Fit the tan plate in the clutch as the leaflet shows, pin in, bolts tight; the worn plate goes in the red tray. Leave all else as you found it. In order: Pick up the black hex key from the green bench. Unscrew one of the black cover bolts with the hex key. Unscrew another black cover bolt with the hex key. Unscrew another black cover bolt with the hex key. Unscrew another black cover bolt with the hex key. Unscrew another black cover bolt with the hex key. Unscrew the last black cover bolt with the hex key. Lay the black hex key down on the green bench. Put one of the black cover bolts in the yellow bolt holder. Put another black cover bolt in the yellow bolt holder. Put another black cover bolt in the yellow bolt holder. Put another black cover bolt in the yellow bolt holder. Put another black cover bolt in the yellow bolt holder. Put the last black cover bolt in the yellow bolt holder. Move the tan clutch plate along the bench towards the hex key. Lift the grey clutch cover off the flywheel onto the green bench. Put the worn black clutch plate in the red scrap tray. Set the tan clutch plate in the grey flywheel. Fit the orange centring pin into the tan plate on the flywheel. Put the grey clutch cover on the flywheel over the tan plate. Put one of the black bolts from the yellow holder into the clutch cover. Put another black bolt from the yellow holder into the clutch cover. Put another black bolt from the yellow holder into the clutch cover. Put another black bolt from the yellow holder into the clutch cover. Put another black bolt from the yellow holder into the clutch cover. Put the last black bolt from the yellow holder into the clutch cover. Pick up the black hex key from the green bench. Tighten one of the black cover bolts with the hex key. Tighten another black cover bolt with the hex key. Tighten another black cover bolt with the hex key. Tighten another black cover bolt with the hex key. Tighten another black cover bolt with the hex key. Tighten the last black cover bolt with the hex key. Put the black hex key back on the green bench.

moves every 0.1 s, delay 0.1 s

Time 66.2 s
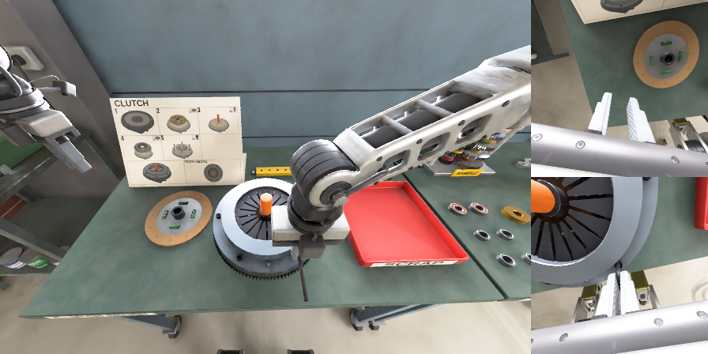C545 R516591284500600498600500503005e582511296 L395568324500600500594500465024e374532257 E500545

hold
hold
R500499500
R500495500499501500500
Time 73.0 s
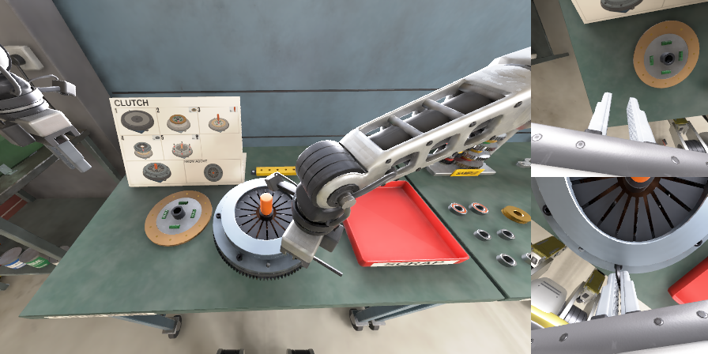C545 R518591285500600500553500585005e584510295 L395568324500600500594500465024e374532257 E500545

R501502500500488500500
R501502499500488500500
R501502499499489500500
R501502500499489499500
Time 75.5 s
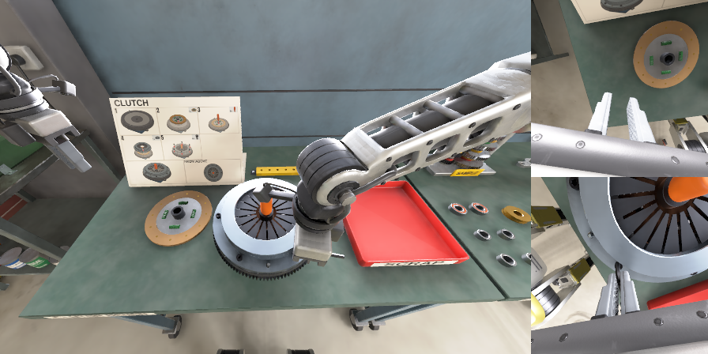C545 R518591286500600500519500598005e585512295 L395568324500600500594500465024e374532257 E500545

R500502501500489500500
R500502501500489500500
R500502501500489500500
R500502501500489500500
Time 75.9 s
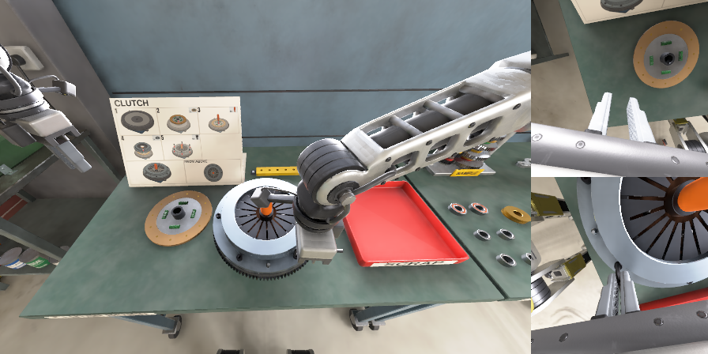C545 R518591286500600500505500600005e585511295 L395568324500600500594500465024e374532257 E500545

R500502500500488500500
R500502500500489500500
R500502500499492499500
R500502500499495499500
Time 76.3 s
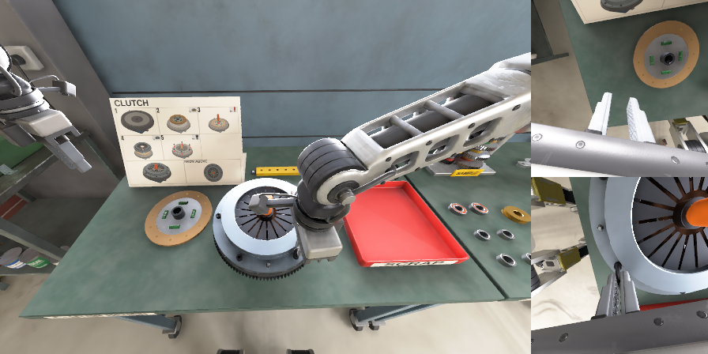C545 R518591286500600500487499599005e585512295 L395568324500600500594500465024e374532257 E500545

R500502500500496500500
R500502500500496500500
R500502500500496500500
R500502500500495500500
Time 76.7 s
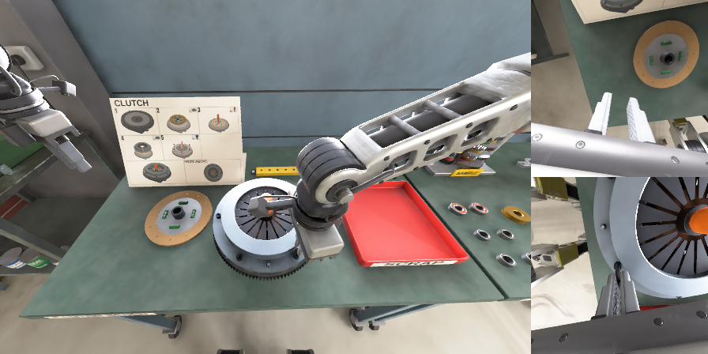C545 R518591287500600500481500598005e585512295 L395568324500600500594500465024e374532257 E500545

R500502500500493500500
R500502500499490500500
R500502500499489500500
R500502500500489499500
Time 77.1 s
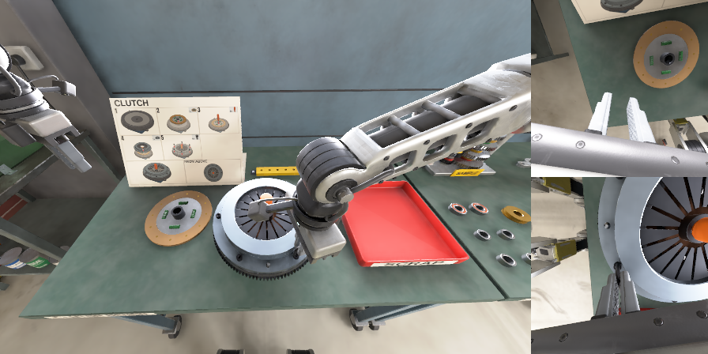C545 R518591287500600500469500595005e586512295 L395568324500600500594500465024e374532257 E500545

R500502500500492499500
R501502499500495500500
R501502499500496500500
R501502499499496500500
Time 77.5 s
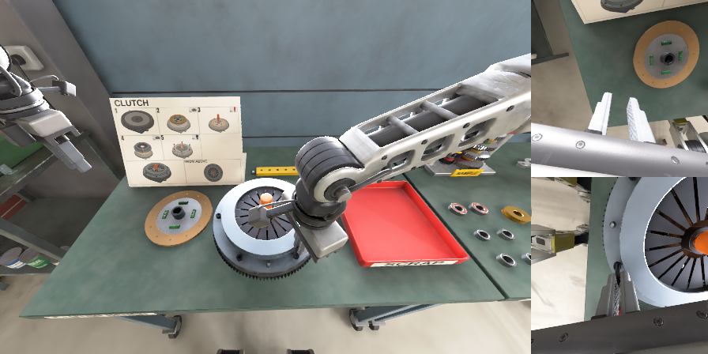C545 R518591287500600501459499591005e586513295 L395568324500600500594500465024e374532257 E500545

R500502500499496499500
R500502500500496499500
R500502500500493500500
R500502500500490500500
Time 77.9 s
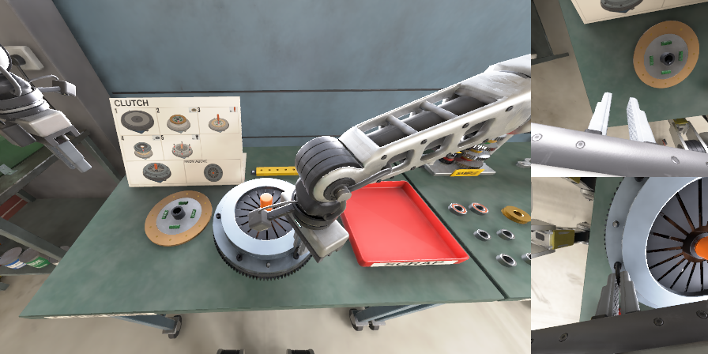C545 R518591287500600500454500589005e585513296 L395568324500600500594500465024e374532257 E500545

R500502500500489500500
R500502500500489500500e498498500
R501502500499492499500
R501502500499494499500
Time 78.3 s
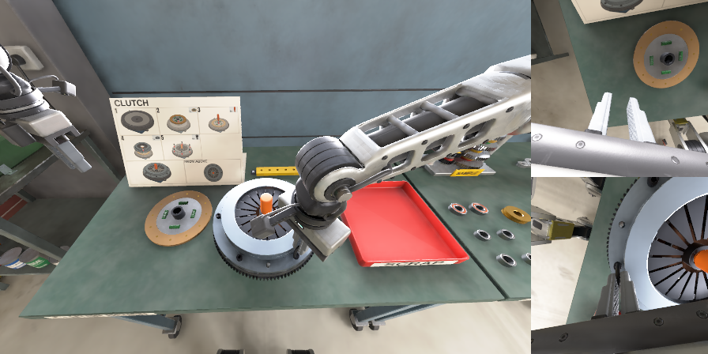C545 R517591287499600500439499579005e585512295 L395568324500600500594500465024e374532257 E500545

R501502500500496499500
R501502500500496500500
R501502500500496500500
R501502500500496499500
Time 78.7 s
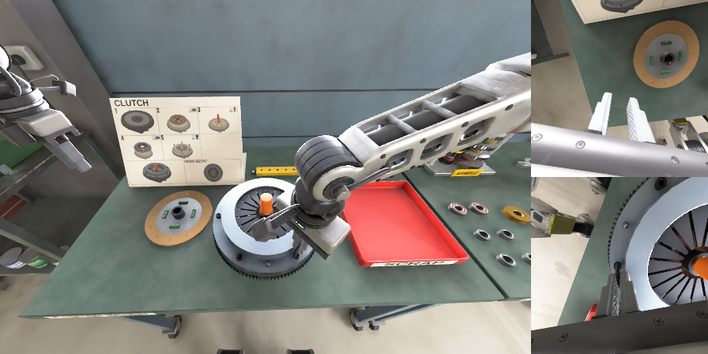C545 R518591287499600500435500576005e585512295 L395568324500600500594500465024e374532257 E500545

R500502500500493499500
R500502500500491499500
R500502500500492500500
R501502500500494500500
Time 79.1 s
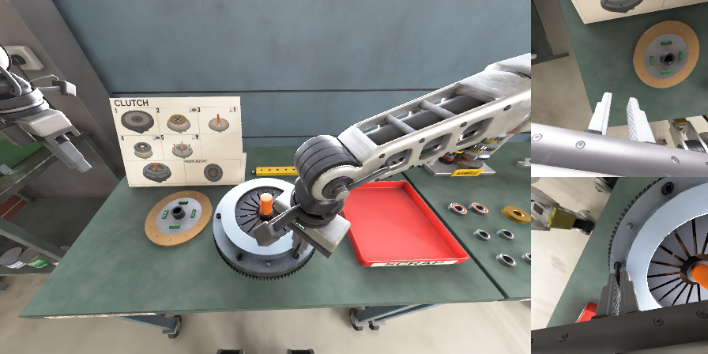C545 R517591288500600500427500568005e585513296 L395568324500600500594500465024e374532257 E500545

R501502500500496500500
R501502500500496499500
R501502500500496499500
R501502500500496499500
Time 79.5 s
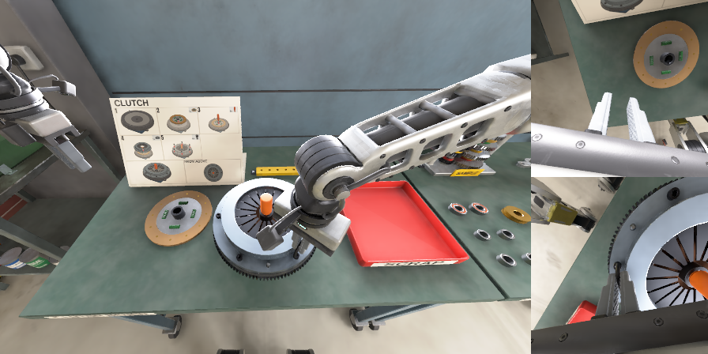C545 R517591288500600500422500563005e585513296 L395568324500600500594500465024e374532257 E500545

R500502500500493500500
R500502500500490500500
R500502500500489499500
R500502500500489499500
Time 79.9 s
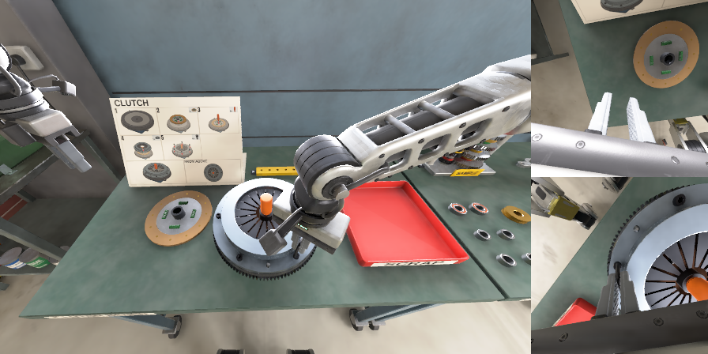C545 R517591288499600500417499555005e585513296 L395568324500600500594500465024e374532257 E500545

R500502500500489500500
R501502500500488500500
R501502500500488499500
R500502500500490499500
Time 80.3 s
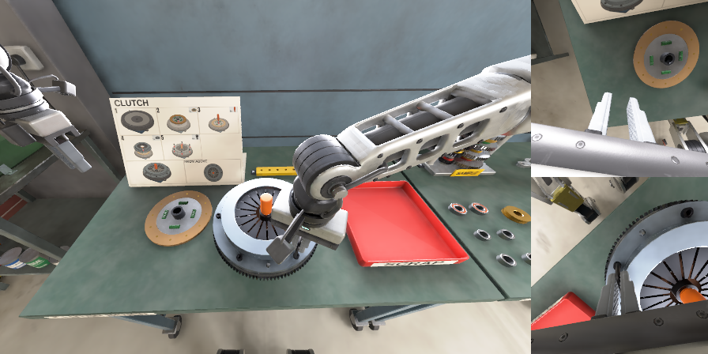C545 R517591288499600500408499538005e585514296 L395568324500600500594500465024e374532257 E500545

hold
R501502500500500500500
R501502500500502500500
R501502500500503500500
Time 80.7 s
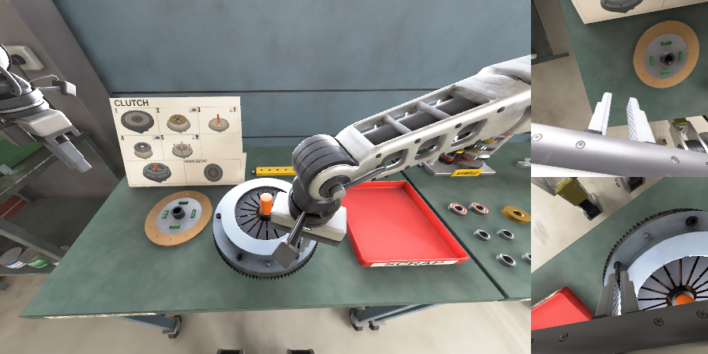C545 R517591288500600500406500533005e585514296 L395568324500600500594500465024e374532257 E500545

R501502500500503499500
R501502500500503499500e498498501
Re498496500
R500502500500501500500
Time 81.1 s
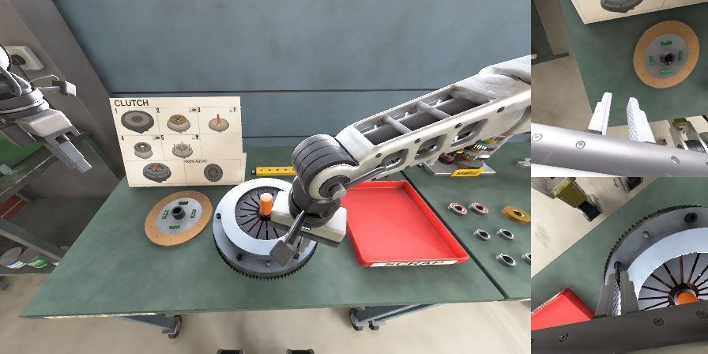C545 R517592288500600500407500537005e585513296 L395568324500600500594500465024e374532257 E500545

hold
hold
R500497500
R500494500
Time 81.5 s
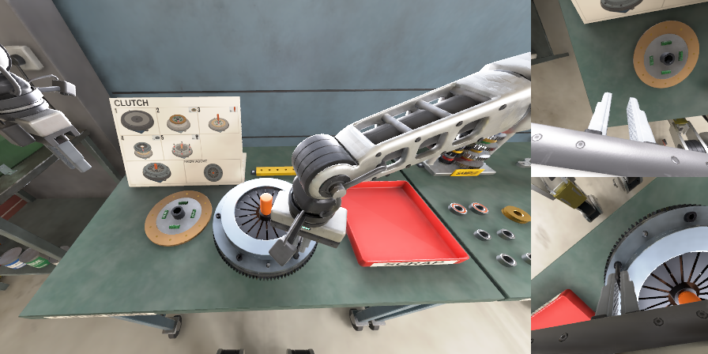C545 R517591288500600500407500537005e584513296 L395568324500600500594500465024e374532257 E500545

R501496500500502500500
R501501500500504500500
R500502500500503500500
hold
